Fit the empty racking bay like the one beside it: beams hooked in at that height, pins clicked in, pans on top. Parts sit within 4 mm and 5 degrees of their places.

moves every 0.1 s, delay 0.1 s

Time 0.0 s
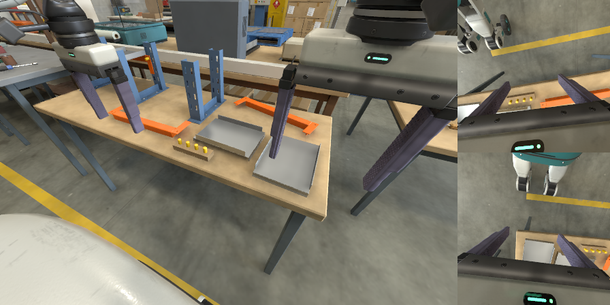C542 R536550297500600500411500546128e593493249 L431560343500600500411500545128e384507286 E528542

hold
B500500502
B501500509
B502500517
B503500526
L499500500 B504500534
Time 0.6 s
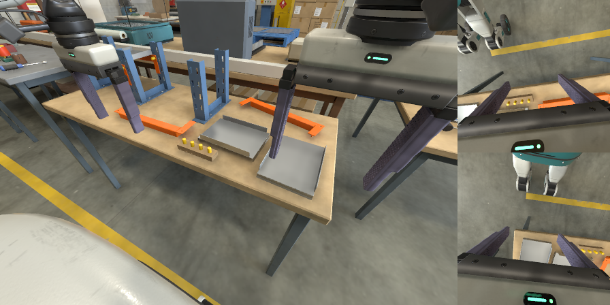C542 R536550297500600500411500546128e593493247 L431560343500600500411500545128e384507287 E528542

R499500500 B506500542
B507500549
B507501555
L499500499 B507501561
B508500567
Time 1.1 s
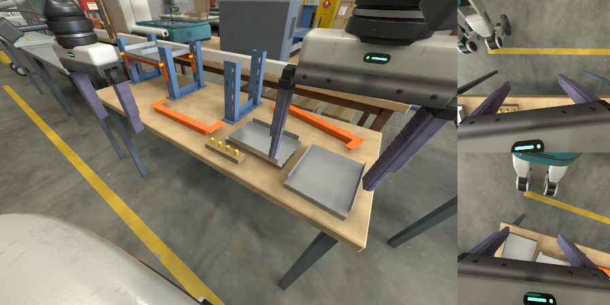C542 R536550297500600500411500546128e593493246 L430560343500600500411500545128e385507289 E528542

B509500571
R500500501 B509501575
B509501577
R499500500 B510501579
B510501580
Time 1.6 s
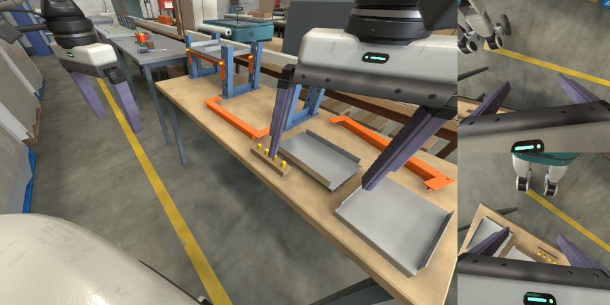C542 R536550297500600500411500545128e593493245 L430560343500600500411500545128e385507289 E528542

L500500500 B510501580
B509500579
B509500577
B509501575
B509501571
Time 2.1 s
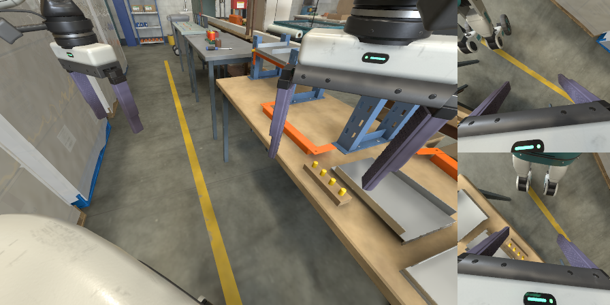C542 R536550297500600500411500546128e593493246 L430560343500600500411500545128e385508289 E528542

B508500566
B508500561
B507501555
B506501548
L500500500 B505500541
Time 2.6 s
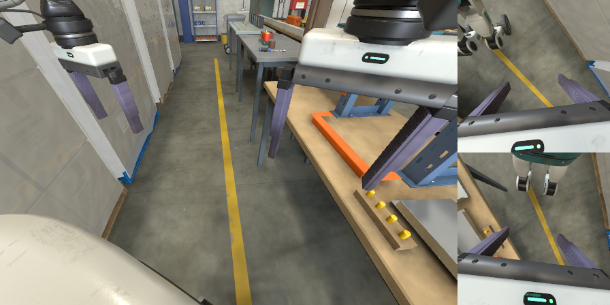C542 R536550297500600500411500546128e593493247 L430560343500600500411500545128e384508288 E528542

R501500499 B504500533
L501500500 B503500525
B502500517
R501500500 L501500501 B501500509
B504500502
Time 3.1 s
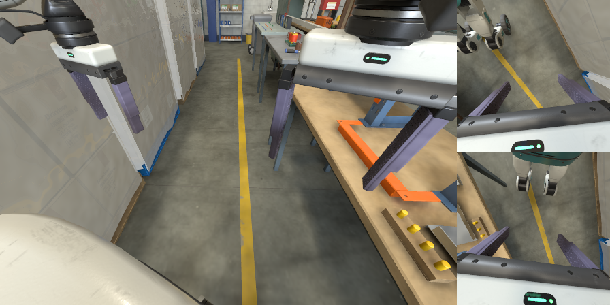C542 R536550297500600500411500546128e593493248 L430560343500600500411500545128e384507287 E528542

L501500500 B513500500
B526500500
B538500500
B548500500
B556500501
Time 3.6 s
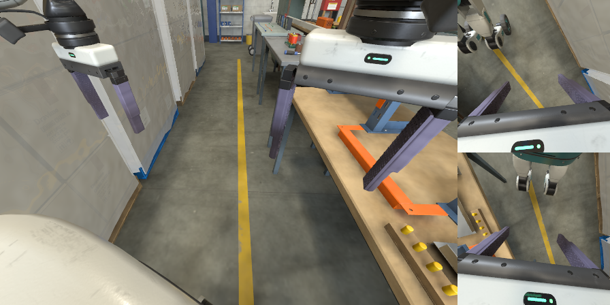C542 R536550297500600500411500546128e591494246 L431560343500600500411500545128e382507284 E528542

B561500501
B562500501
B560500501
B556500501
B550500500
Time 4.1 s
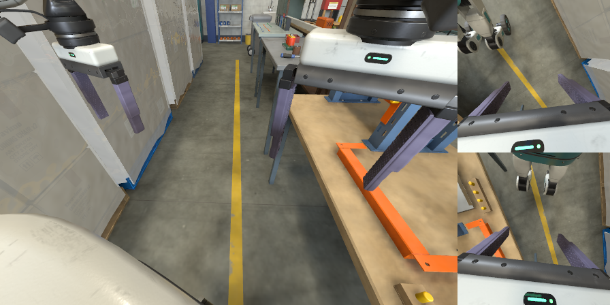C542 R536550297500600500411500546128e591493246 L431560343500600500411500545128e382507284 E528542

B541500500
B530500500
B517500501
B506500499
B501500492
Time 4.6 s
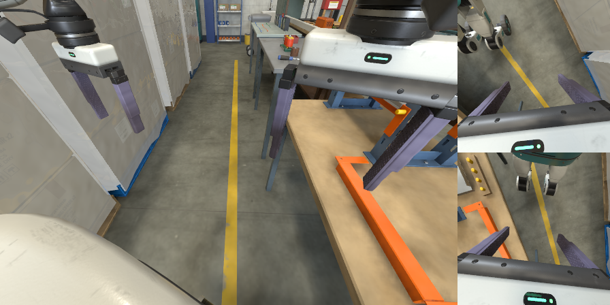C542 R536550297500600500411500546128e592493248 L431560343500600500411500545128e383507286 E528542

B501500482
B504500470
R501500500 B506500459
L501500501 B507500450
B508499442
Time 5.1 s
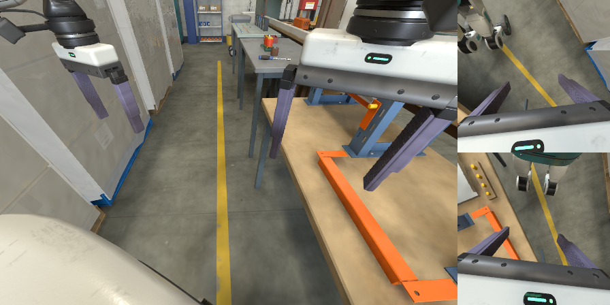C542 R536550297500600500411500546128e592493250 L431560343500600500411500545128e382507284 E528542

L501500500 B509499435
B510500430
L501500500 B510500426
B510499424
R501500499 B510499424
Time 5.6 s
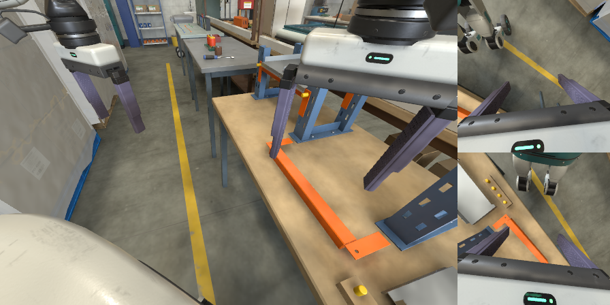C542 R536550297500600500411500546128e592493251 L431560343500600500411500545128e382506283 E528542

B510499425
B509499428
B508499434
B508500441
B507500448
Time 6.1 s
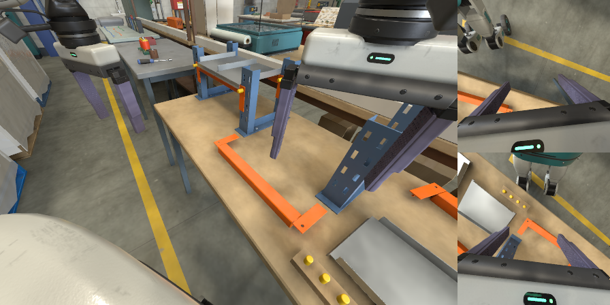C542 R536550297500600500411500546128e592494250 L431560343500600500411500545128e382506284 E528542

L499500500 B505500457
R499500500 B504500468
B503500479
B502500490
L499500500
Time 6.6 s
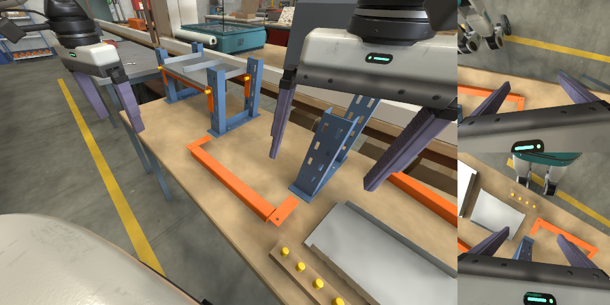C542 R536550297500600500411500546128e593493249 L431560343500600500411500545128e384506286 E528542

hold
hold
hold
hold
E488503
E462509
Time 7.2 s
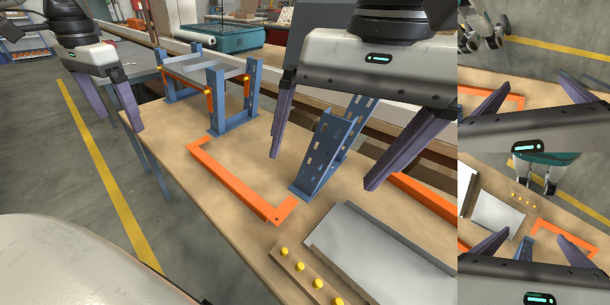C542 R536550297500600500411500546128e593494248 L431560343500600500411500545128e384507286 E528542

E431516
E409521
E406522
E424518
hold
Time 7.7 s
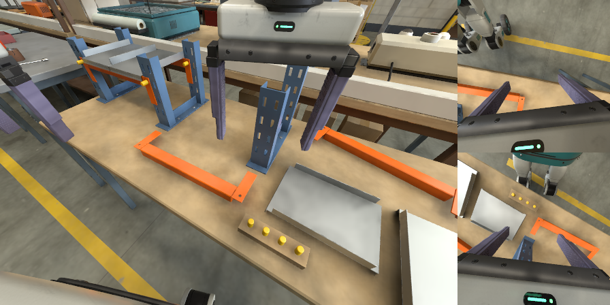C546 R511548305500600500401500512128e581492279 L396558313500600500401500512128e371505244 E508547

hold
hold
hold
hold
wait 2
R510501506499507502460 L514506503503505495460
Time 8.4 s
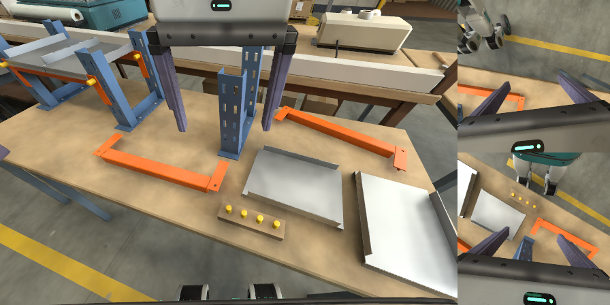C548 R499547306500600500400500497128e572491291 L384557296500600500400500497128e371504223 E499549

R521503512497514505460 L528514505505510490460
R531505518496520507460 L531526502505517489460
R535506521495524508500 L527535497505523490500
R530505517496520506460 L519533496503522493460e490555505
R522504512497514504474 L511526497502519497474e497520499
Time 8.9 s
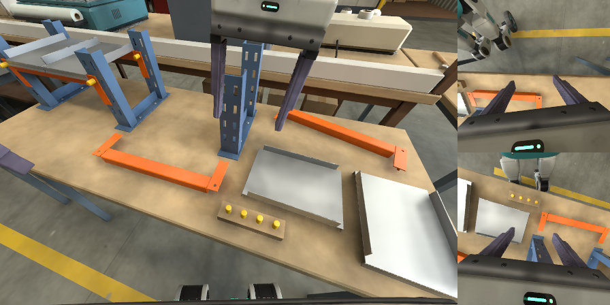C548 R511549314489599496404491526090e588496290 L396568297516599506403514522090e365522223 E499549

R518503509498512504500 L505522496501516498500
R517504508498511504500 L505521495501515498500
R519505510498512503500 L507521499502516499500
R525506512497515504500e524508488 L514513514507519500500
R531508514497518506500e529511484 L522506529511522500500e502559534
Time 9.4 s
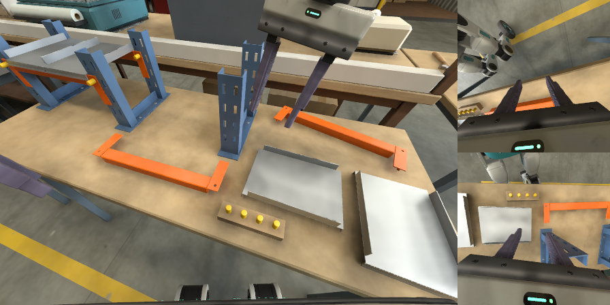C548 R522552320480598495414485549064e600501287 L401581295522598503417517553064e365526222 E499549

R536510516496522508500e533515482 L531500531511524500500
R542513517496525508500 L545491524508526502500
R547515518496526509500 L555490517504530505500e526529569
R549517518495527510500 L558497514502536508500e529506568
R550520518495528509500 L556506515501540510500e530491561
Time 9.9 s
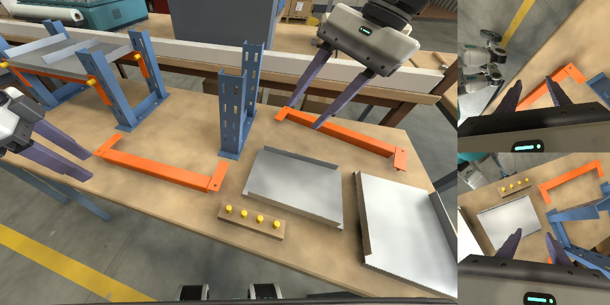C548 R544558329464593500446480582064e618510276 L422580309522597507453505588064e372553250 E499549

R549522519496527509500 L551515519501543512500e531480554
R548524520496527509500 L542520520502539512500e529477543
R547525522495527509500 L530518517502530509500e524481530
R545526524495527510500 L517512511502519505500e515487517
R545527525496527510500 L507506505501508501500e504493505
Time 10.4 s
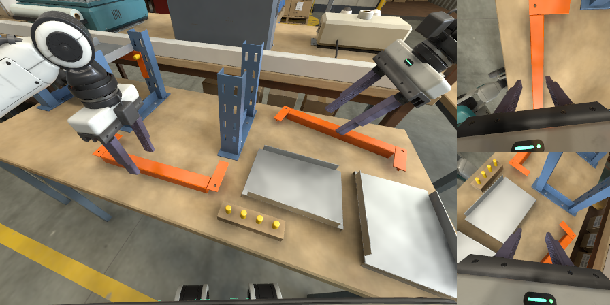C549 R570571340451586513499484599064e631522262 L446587319501600499523501597064e387544278 E499549

R545529526496527509500 L502502501e500499500
R543529527496527509500
R538527525497524509500
R529522520498518507500
R519514513498512504500
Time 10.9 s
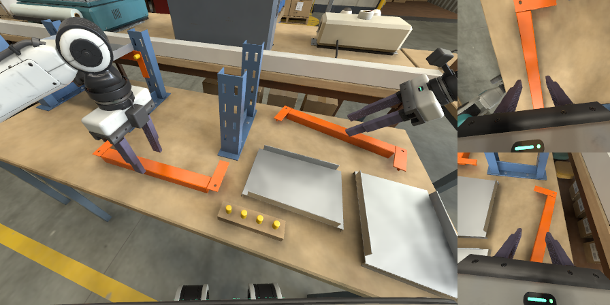C549 R594586355446578533548497587064e634530258 L448589320500600500530500595064e389542280 E499549

R508505506
hold
hold
hold
L500509500e499498499
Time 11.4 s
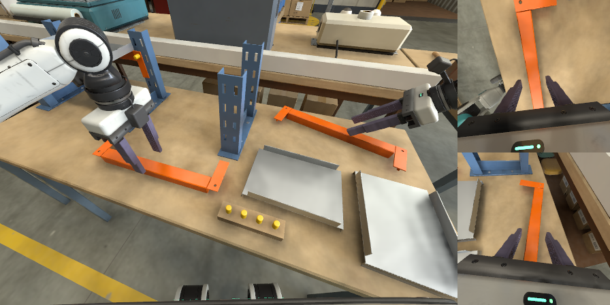C548 R599590359447577537557500582064e634531259 L448589320500600500530500596064e389542280 E499549

L500518500501500501500e495497496
L499521501e497501497
L499520501
L500518500
L500515500
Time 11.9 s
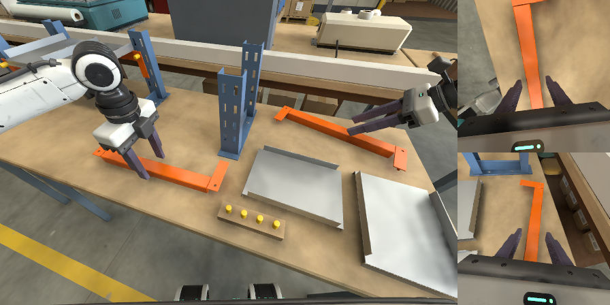C548 R599590359447577537557500582064e634531259 L448597320499600500530500596064e388543278 E499549

L500508500
L500502500
hold
L500500500500500500460
L500500500500500500460
L500500500500500500460
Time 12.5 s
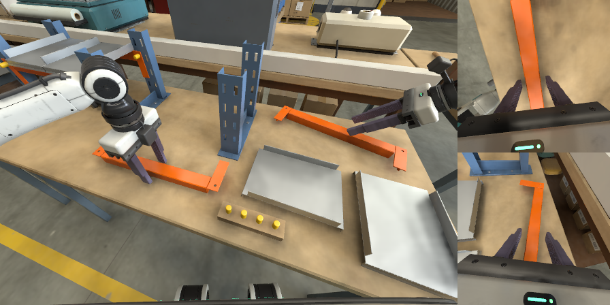C548 R599589358447577537557500582064e634531259 L448601320499600500530500596064e387545278 E499549

L500500500500500500460
L500500500500500500464
hold
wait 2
L500485499
L501468498500499499500
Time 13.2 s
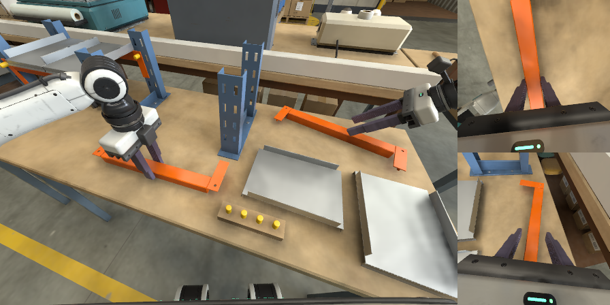C549 R599590358447577537557500582064e634531259 L448601320499600500530500596036e387545278 E499549

L503453496501496498500e498478501
L503445492501493497500e496467499
L504443489502491497500e495461495
L505445486502489497500e496465494
L505446485502488497500e498478496
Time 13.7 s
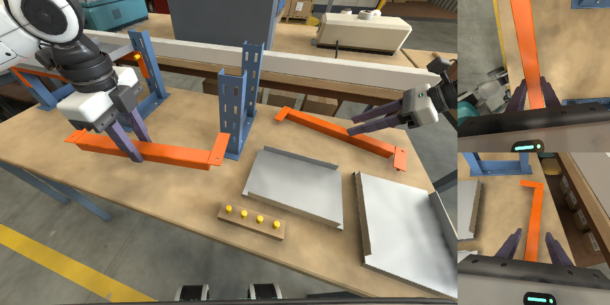C548 R599590358447577537557500582064e634531259 L450574316504600503518497598036e386531277 E499549

L505445486502488496500e501480498
L505446487500486495500e503477498
L504447491498484493500
L502454496494482491500
L501463501491480489500
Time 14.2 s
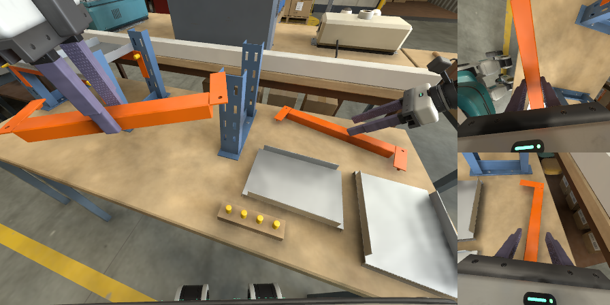C549 R599590358447577537557500582064e634531259 L452545309513599505489497599036e387518276 E499549

L500474507489480488500
L498482510488481487500
L497490513487482487500
L497495515486483487500
L498499517486483487500
